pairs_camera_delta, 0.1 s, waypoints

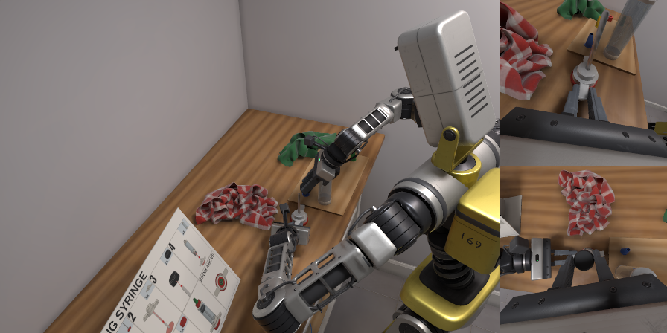R 173 57 1320, -48 61 63, 20 -62 76, 35. L 148 191 1373, 29 -10 95, 95 12 -27, 17. Base. Camera 1036, -8 -78 -62

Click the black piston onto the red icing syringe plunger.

R: position x=-19 y=+10 z=+12 rotation rx=+0.3 ry=-0.4 rz=+0.3 grip=-11 | L: position x=+0 y=+1 z=-1 rotation rx=+0.0 ry=+0.0 rz=+0.0 grip=-17 | base forward=+0 left=+0 turn_left=+0.0
